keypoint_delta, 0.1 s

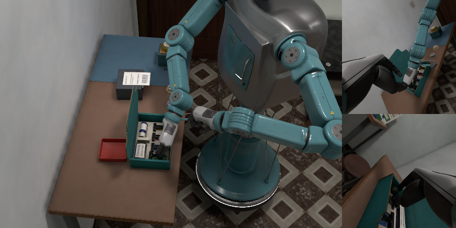R -46 1315 884, -39 90 -20, -20 -29 -94, 4, tips 15 31 124, 16 54 126, 7 45 63. L 89 1110 853, -21 97 15, 78 26 -57, 11, tips 15 -28 124, 15 -66 126, 6 -44 74. Base. Camera 2213, 0 77 63, 100 0 0

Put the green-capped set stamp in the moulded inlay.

R499509501499499496501501504t502514496i502488496m500500500 L500500500497499503504501498t500500500i500500500m500500500 B500500500
